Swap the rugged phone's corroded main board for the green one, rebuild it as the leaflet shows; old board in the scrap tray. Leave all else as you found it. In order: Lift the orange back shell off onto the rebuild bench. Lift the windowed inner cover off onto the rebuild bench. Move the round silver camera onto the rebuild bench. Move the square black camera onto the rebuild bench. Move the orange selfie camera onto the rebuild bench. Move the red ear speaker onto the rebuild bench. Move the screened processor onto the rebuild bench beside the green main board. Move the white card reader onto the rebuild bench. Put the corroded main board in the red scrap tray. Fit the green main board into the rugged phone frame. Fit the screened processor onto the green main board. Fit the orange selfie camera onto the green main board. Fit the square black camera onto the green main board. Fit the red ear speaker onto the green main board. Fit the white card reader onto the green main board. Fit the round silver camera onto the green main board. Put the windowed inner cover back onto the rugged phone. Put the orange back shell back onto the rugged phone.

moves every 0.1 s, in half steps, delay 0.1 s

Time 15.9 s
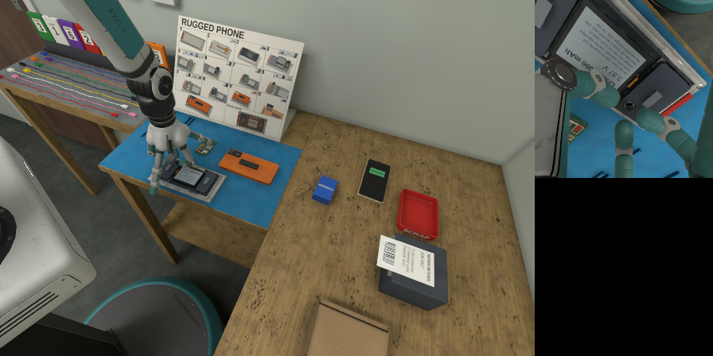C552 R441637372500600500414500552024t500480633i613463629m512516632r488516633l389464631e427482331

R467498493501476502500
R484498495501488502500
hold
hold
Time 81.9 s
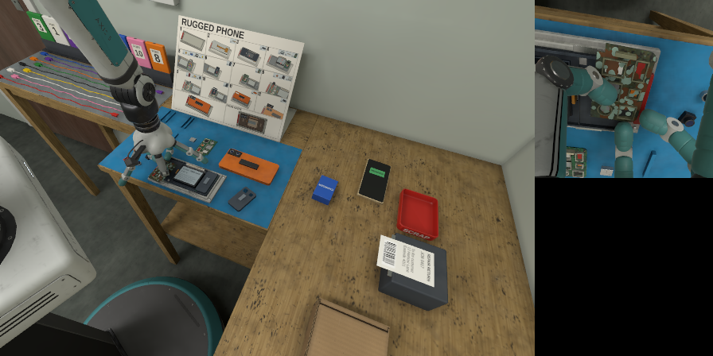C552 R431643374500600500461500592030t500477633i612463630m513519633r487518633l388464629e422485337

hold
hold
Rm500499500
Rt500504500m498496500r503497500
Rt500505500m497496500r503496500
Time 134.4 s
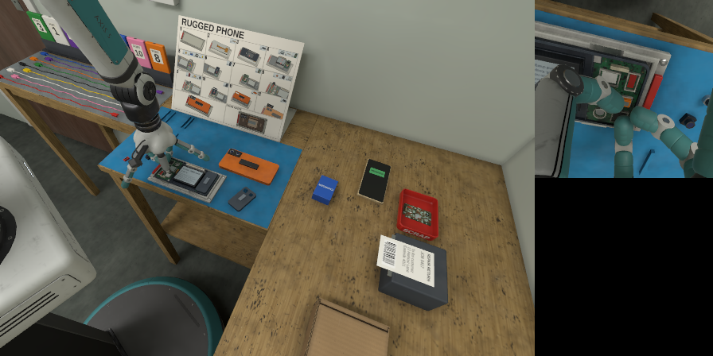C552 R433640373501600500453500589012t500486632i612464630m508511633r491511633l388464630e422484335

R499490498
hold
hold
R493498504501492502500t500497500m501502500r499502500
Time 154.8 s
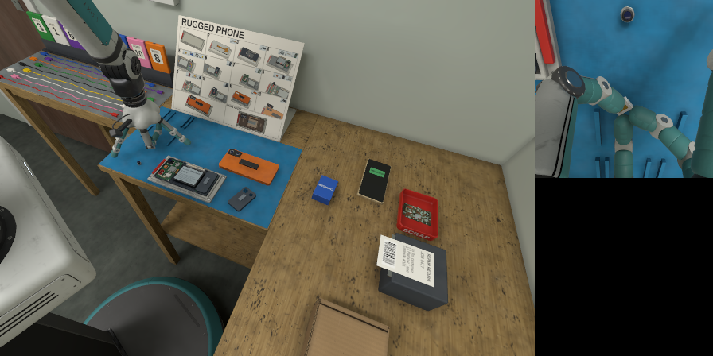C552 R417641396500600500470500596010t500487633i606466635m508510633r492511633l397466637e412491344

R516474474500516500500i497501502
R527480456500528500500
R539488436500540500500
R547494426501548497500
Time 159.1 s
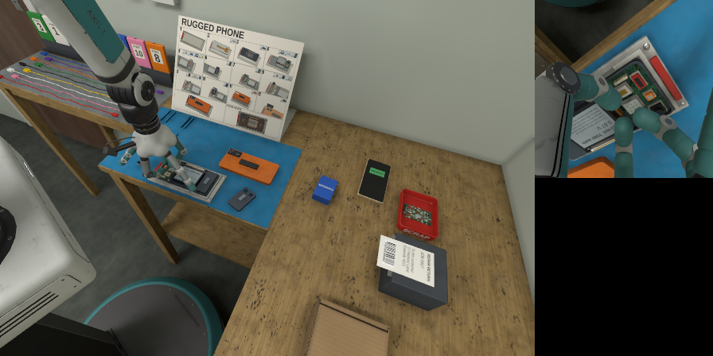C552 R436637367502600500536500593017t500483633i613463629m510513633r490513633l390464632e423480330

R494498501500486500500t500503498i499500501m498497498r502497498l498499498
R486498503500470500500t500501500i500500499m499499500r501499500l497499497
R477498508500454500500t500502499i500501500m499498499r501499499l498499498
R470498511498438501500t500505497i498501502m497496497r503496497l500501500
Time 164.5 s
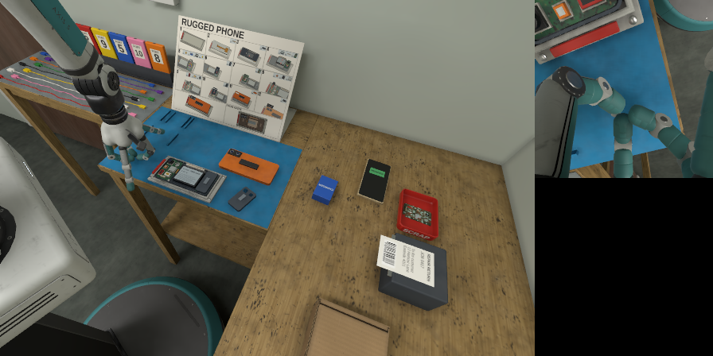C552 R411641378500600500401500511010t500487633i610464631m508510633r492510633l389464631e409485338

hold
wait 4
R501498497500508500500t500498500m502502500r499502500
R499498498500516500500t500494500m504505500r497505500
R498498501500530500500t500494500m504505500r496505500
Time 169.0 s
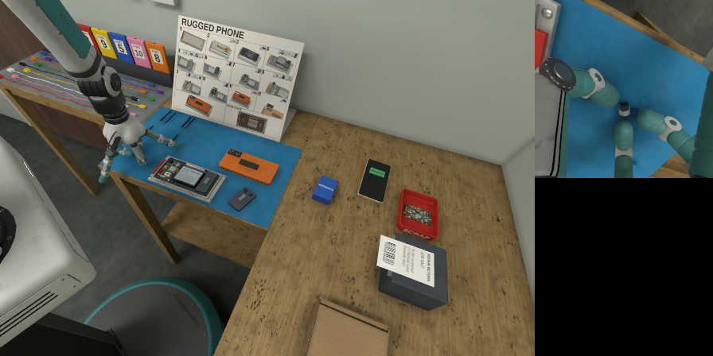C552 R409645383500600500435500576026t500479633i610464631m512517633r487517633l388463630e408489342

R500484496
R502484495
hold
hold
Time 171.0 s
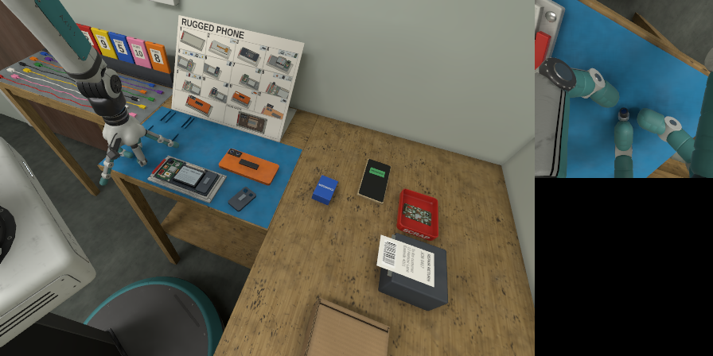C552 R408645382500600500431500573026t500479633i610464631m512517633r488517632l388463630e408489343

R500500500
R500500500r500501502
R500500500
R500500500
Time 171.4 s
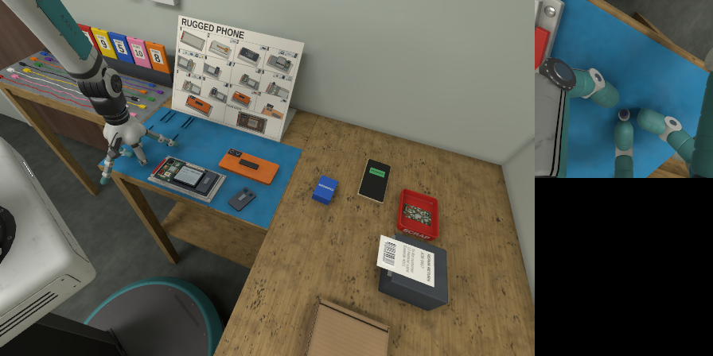C552 R409646383500600500431500573026t500479633i610464631m512517633r488517633l388463630e408489343

R500500500r500500499
R500500500
R500500500r500499499
R499498503
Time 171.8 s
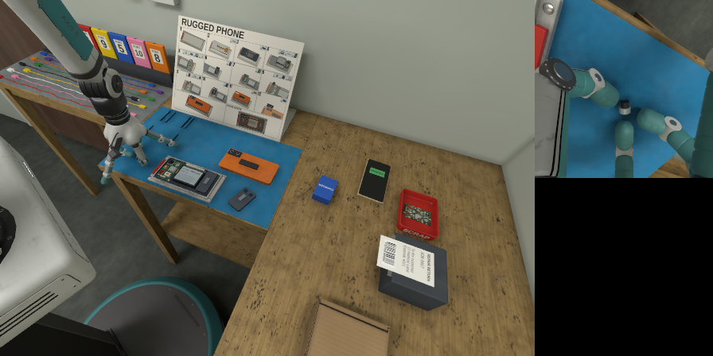C552 R408646383500600500431500573026t500479633i610464631m512517633r488517633l388463630e408490343

R499496503
R499492503
R499488503
R498484501
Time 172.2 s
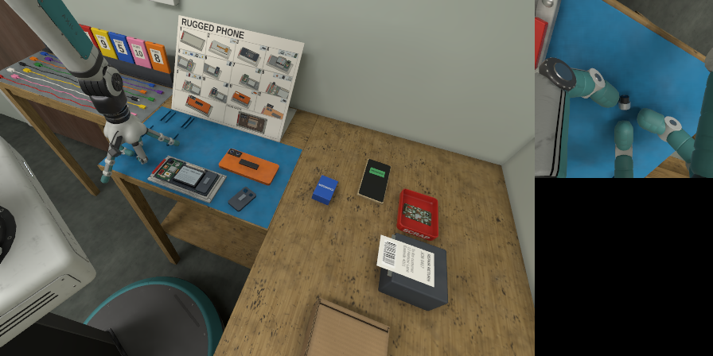C552 R408645384500600500431500573026t500479633i610464631m512517633r488517633l388463630e408489343

R500480500
R502480499
R501482497
R499488498
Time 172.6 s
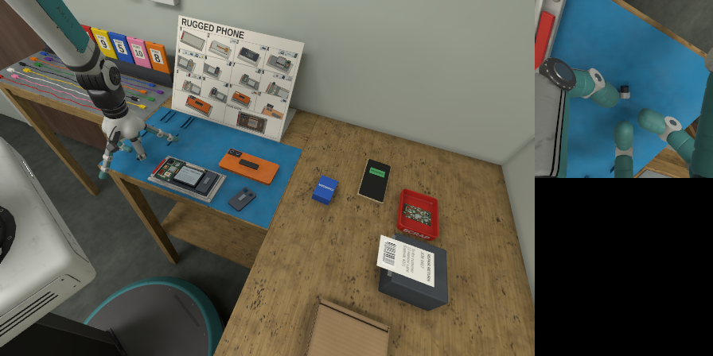C552 R408642385500600500431500573026t500479633i610464631m512517633r488517633l388463630e408487341

hold
hold
hold
R501502488
R503508480
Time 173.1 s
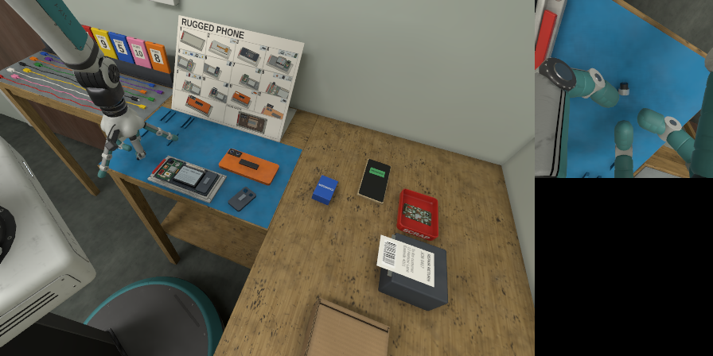C552 R408641385500600500431500573026t500479633i610464631m512517633r488517633l388463630e408486340

R504512473
R503516471502502499500
R502514478
R502510490
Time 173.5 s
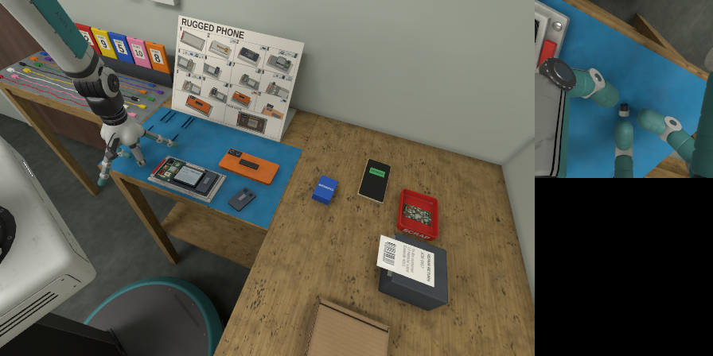C552 R409644380500600500432500573026t500479633i610464631m512517633r488517633l388463630e408487341

hold
hold
hold
R499498498
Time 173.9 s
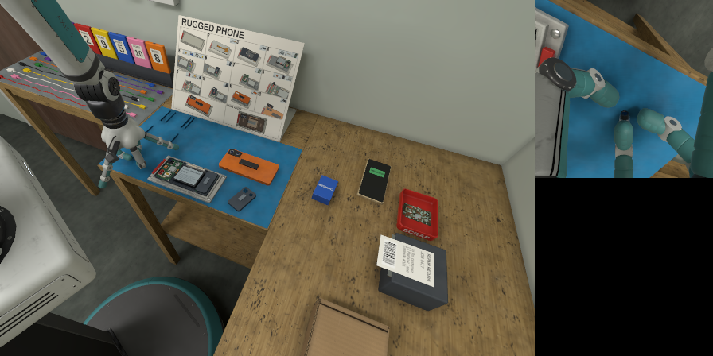C552 R409645380500600501432500573026t500479633i610464631m512517633r488517633l388463630e408488342

R497498499
R498500501
hold
hold
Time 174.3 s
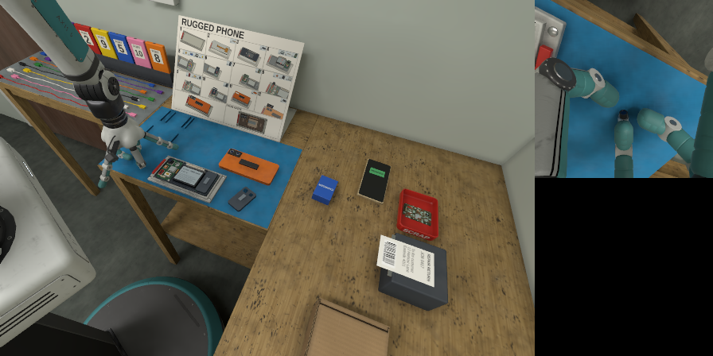C552 R409645380500600501432500573025t500479633i610464631m512517633r488516632l388463630e408488342

R500498500
R499498503
R499498503
R499498503
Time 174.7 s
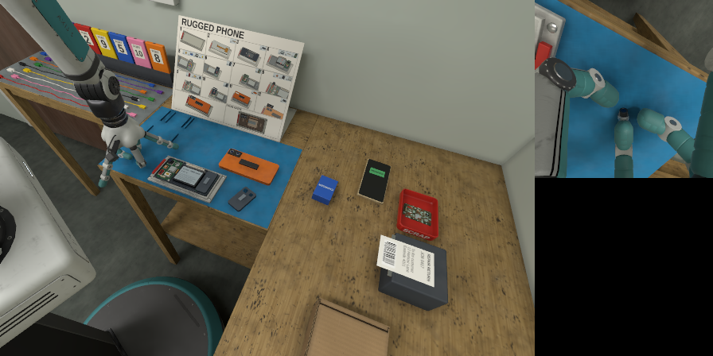C552 R408645381500600501432500573026t500479633i610464631m512517633r488516632l388463630e408488342

hold
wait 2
R500496496
R502496495
R501496493
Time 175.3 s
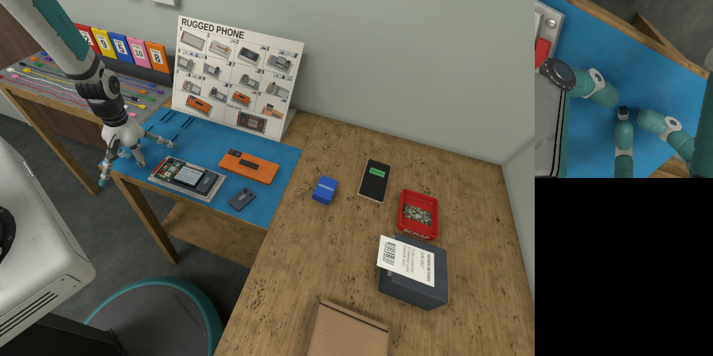C552 R408645381500600500432500573026t500479633i610464631m512517633r488517633l388463630e408488342

R502498490
R501500493
R501502497
hold
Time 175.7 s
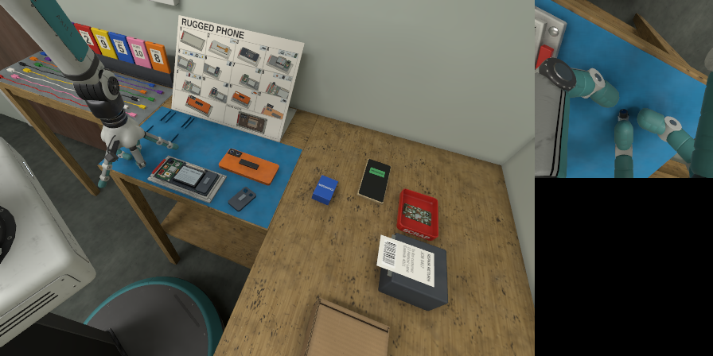C552 R409645380500600501432500573026t500479633i610464631m512517633r488517633l388463630e408488342

hold
R501500497
Rr499501501
hold
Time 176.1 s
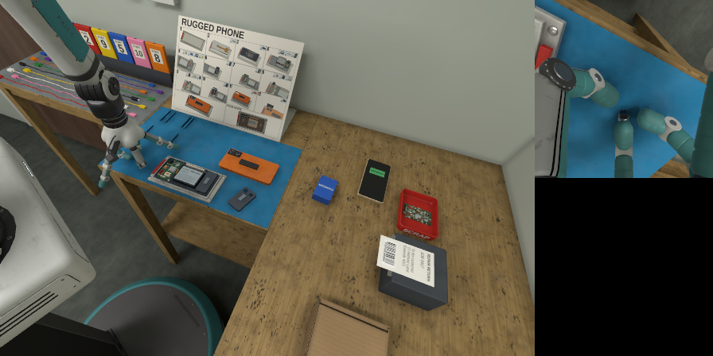C552 R409645380500600501432500573025t500479633i610464631m512517633r488516632l388463630e408488342

hold
R499500498
Rr499502501
R500500500
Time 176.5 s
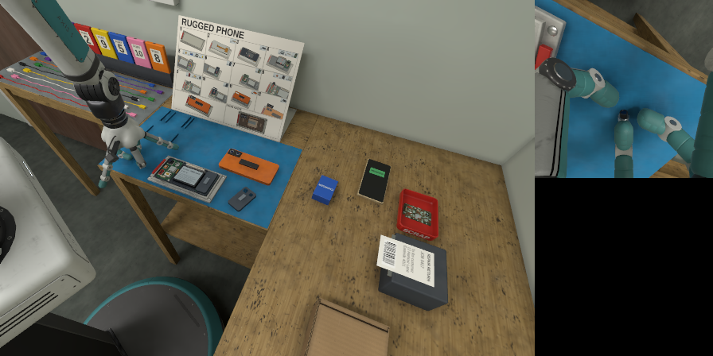C552 R409645380500600501432500573025t500479633i610464631m512517633r488516632l388463630e408488342

R501498502
R499498503r499502502
hold
R498500501
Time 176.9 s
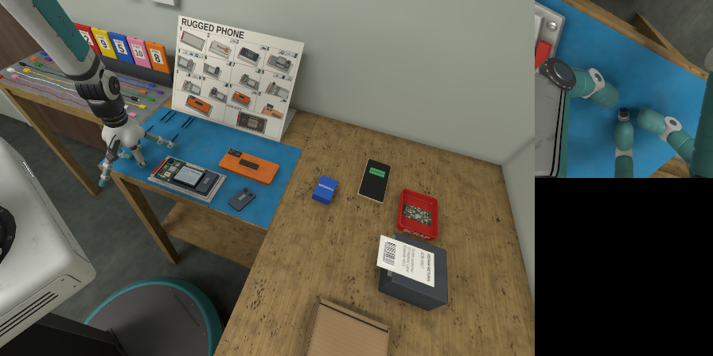C552 R408645381500600501432500573026t500479633i610464631m512517633r488517632l388463630e408488342

Rr499501502
R500500500
hold
hold
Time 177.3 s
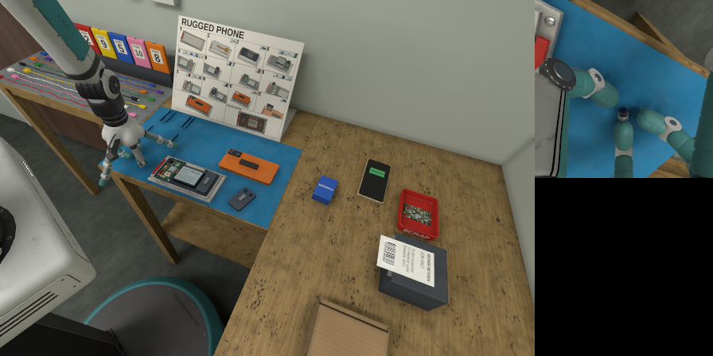C552 R408645382500600501432499573026t500479633i610464631m512517633r487517633l388463630e408488342

hold
R501500497
hold
R500500500
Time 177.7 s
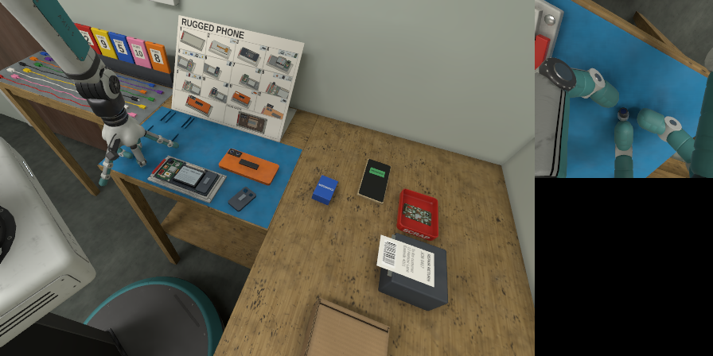C552 R408645382500600501432499573026t500479633i610464631m512517633r487517633l388463630e408488342

hold
R499502498
R500500500r500500499
R501500502r501499499
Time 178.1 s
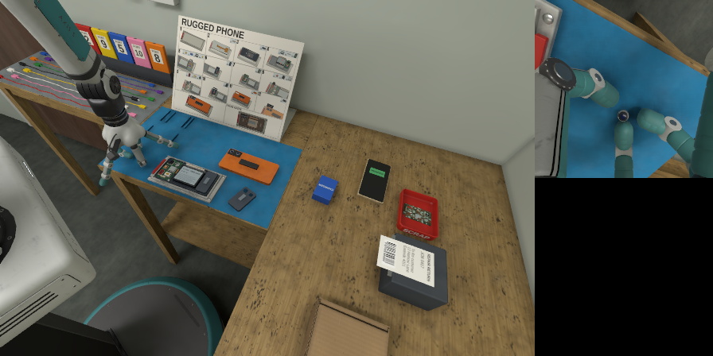C552 R408646382500600500432500573027t500479633i610464631m512517633r487518634l388463630e408489343

hold
R500500500
hold
R500500500
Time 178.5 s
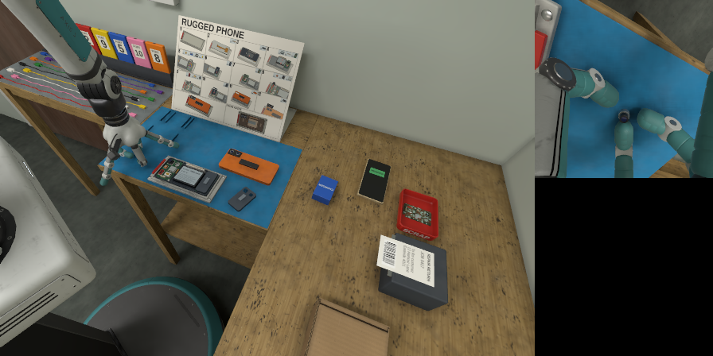C552 R408646383500600500432500573026t500479633i610464631m512517633r488517633l388463630e408489343

R500500500
R498500501
R498498501
R499498503
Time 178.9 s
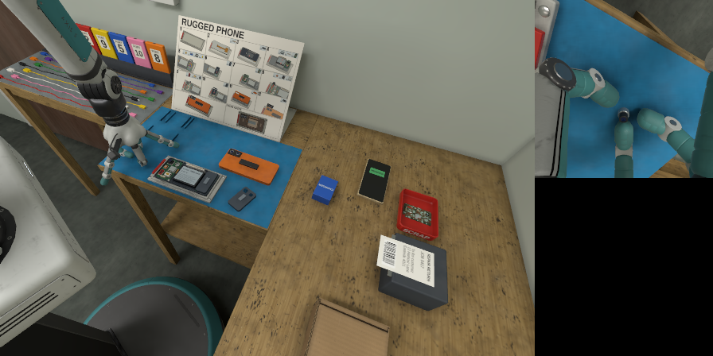C552 R408647383500600500432500573026t500479633i610464631m512517633r488517633l388463630e408490343

R501498502
R501498502
R499496503
R499492503
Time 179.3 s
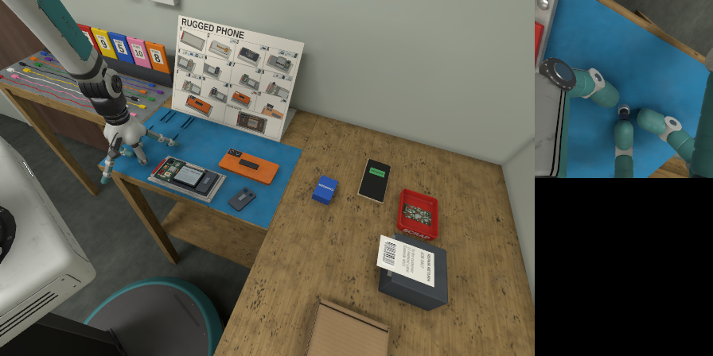C552 R408646384500600500432500573026t500479633i610464631m512517633r488517633l388463630e408490344

R498488501
R500484500
R501482497
R501482497
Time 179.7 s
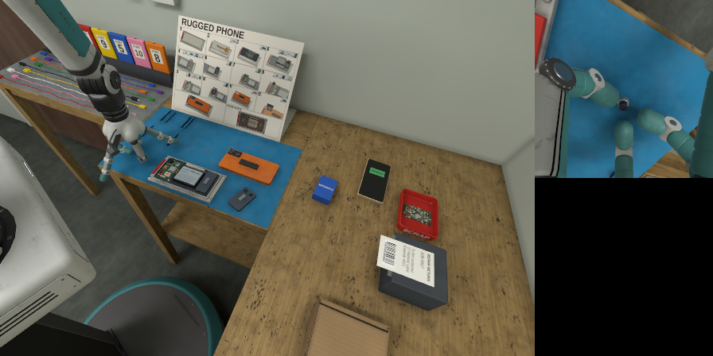C552 R408644385500600501432500573026t500479633i610464631m512517633r488517633l388463630e407489343

R501484497
R499488498
hold
hold
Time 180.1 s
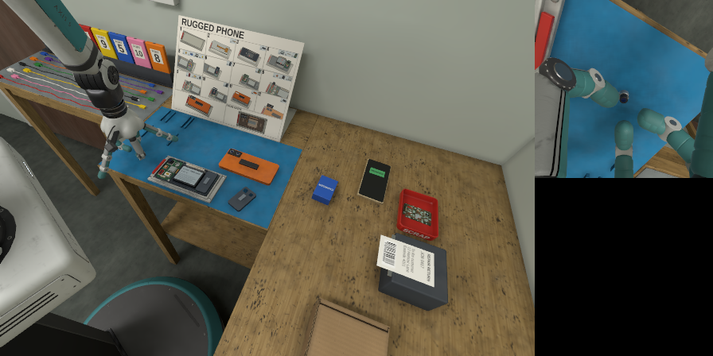C552 R408641385500600501432500573026t500479633i610464631m512517633r488517633l388463630e407487341

hold
R501506497500504500500t500503500i502499498m498497500r502497500l499500499
R502512499500508500500t500505500m497496500r503495500
R502518499500508500500t500505500m497496500
R502520499500506500500t500501500m500499500r501499499
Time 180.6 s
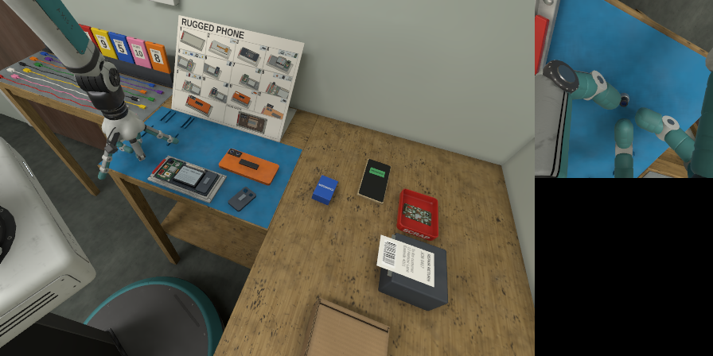C552 R408643385500600500435500576020t500482633i611464631m510514633r489514633l389464631e407488342

R501518497t500504497i501500499m497496497r503496497l499500499
R499512498t500501500i502500498m499499500r501499500l498499498
Rt500503498m498498498r502497498l498500498
Rt500506497i499500501m497496497r503495497l501500501
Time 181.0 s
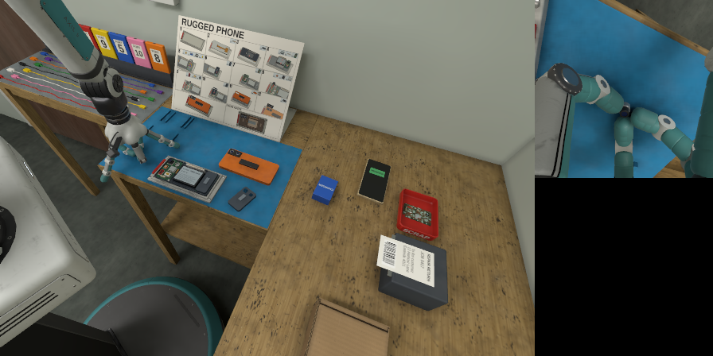C552 R408647385500600500436500577013t500485631i610464632m509512632r492512632l390464631e408491344

Rt500500501i503499497m500500501r500500501l498499498
R501498497t500500501i503499497m500499500r501499500l498499498
Rt500497503m501502502r499503502l497499497
Rt500499501i503499497m500500501r500500501
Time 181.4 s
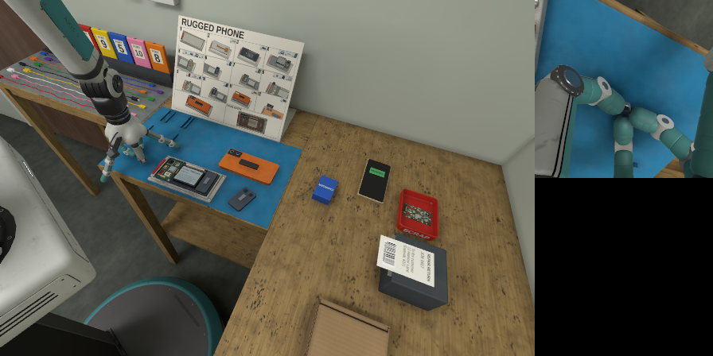C552 R408647385500600500436500577011t500487632i610464632m508511632r492510632l389464631e407491345

Rt500503501m498498501r502497501
Rt500504501m498497501
Rt500505500m497496500r503496500
Rt500501500m499500500r501500500
Rt500502498i502499498m498498498r502498498l499500499
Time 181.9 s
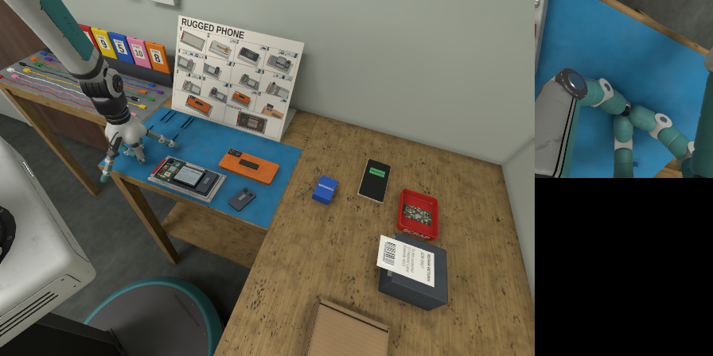C552 R408647385500600500436500577006t500489633i610464632m507509633r494508633l389464631e408491344

Rt500503497i499500501m498497497r502498497l502501502
Ri496501503l504502504
Ri495502504l505502504
Ri495502504l505502504
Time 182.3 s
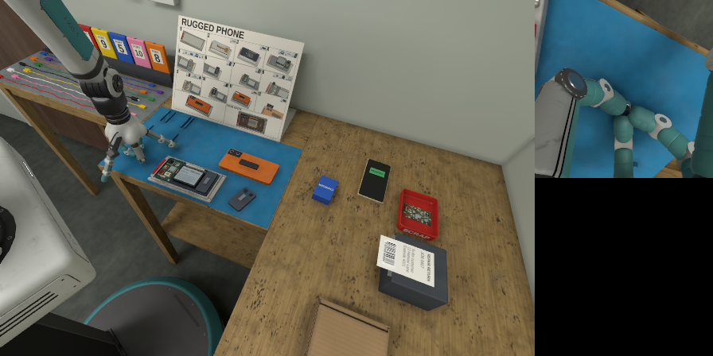C552 R408647385500600500436500577006t500489633i607465634m507509633r494508632l392465634e408491344

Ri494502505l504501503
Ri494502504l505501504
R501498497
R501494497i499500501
